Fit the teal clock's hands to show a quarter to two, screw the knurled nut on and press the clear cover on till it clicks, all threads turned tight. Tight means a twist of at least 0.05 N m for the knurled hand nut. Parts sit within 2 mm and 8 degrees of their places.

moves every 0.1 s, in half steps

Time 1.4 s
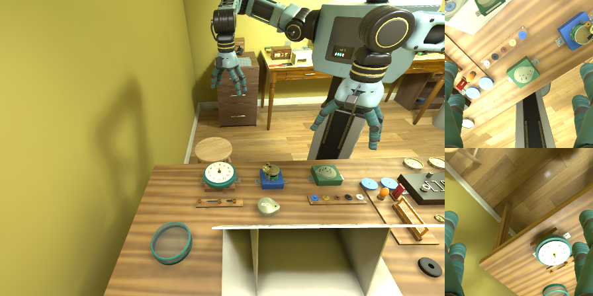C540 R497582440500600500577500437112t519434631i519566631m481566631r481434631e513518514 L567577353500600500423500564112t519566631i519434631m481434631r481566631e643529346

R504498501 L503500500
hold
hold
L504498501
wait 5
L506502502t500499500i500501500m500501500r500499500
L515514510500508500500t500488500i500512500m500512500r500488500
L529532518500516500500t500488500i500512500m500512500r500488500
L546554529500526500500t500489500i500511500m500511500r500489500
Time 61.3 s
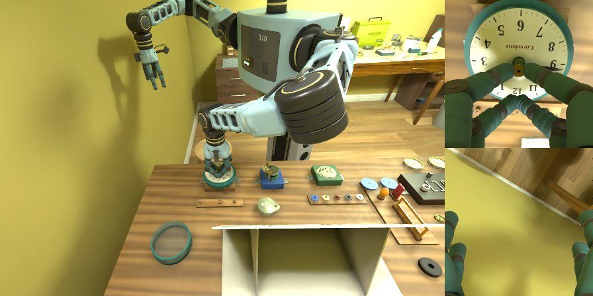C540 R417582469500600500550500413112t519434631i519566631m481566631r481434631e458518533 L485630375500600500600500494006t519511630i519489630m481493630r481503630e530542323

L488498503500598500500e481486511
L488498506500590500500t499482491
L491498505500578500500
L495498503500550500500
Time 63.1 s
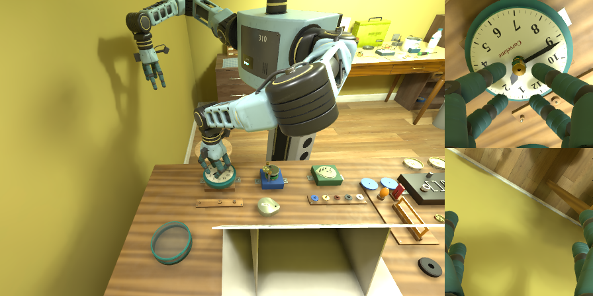C540 R417582469500600500550500413112t519434631i519566631m481566631r481434631e459518533 L482629376500600500580500440025t518521631i519479631m481480631r481520631e527540324

L503446500r500504500
L503426500
L503416500
L503418500
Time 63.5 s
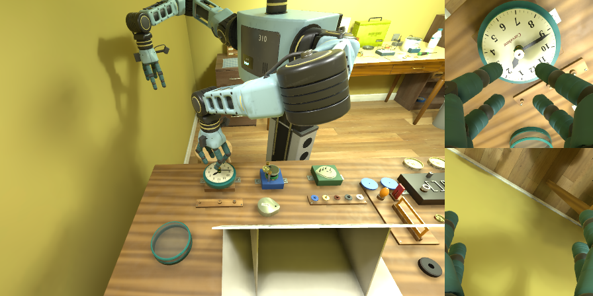C540 R417582469500600500550500413112t519434631i519566631m481566631r481434631e459518533 L482617376500600500580500440030t519523631i519477631m481477631r481523631e530534323

L503436500
L503464500
L503486500
hold
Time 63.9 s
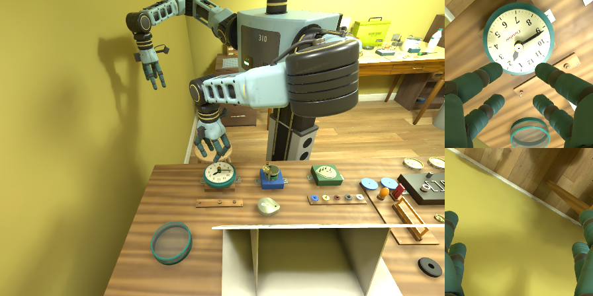C540 R417582469500600500550500413112t519434631i519566631m481566631r481434631e458518533 L482610376500600500580500440030t519523631i519477631m481477631r481523631e532531323

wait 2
Lt500504501i500496501m500496501r500504501
Lt500522503i500478503m500478503r500522503
Lt500547497i500452496m500452496r500548496
Lt500557486i500442486m500442486r500558486
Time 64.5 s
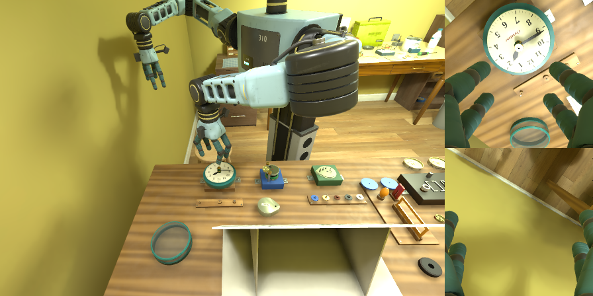C540 R417582469500600500550500413112t519434631i519566631m481566631r481434631e459518533 L482610376500600500580500440074t519546634i519456634m481457634r481543634e532531323

Lt500546481i500449479m500449479r500551479
Lt500527483
hold
hold
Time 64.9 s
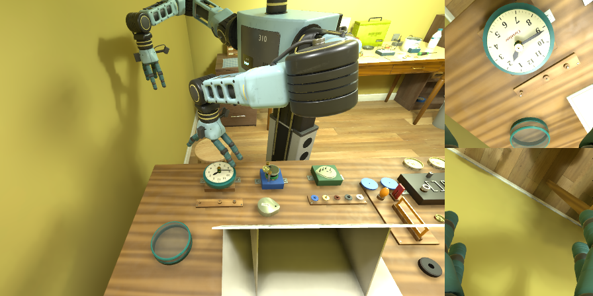C540 R417582469500600500550500413112t519434631i519566631m481566631r481434631e459518533 L482610376500600500580500440112t519592615i519407615m481408615r481592615e532531323

hold
L494502485500488500500t500487509i500513508m500513509r500487509
L485504468500474500500m500513509r500487509
L474506446500458500500t500487508i500512507m500513508r500487508e513500493
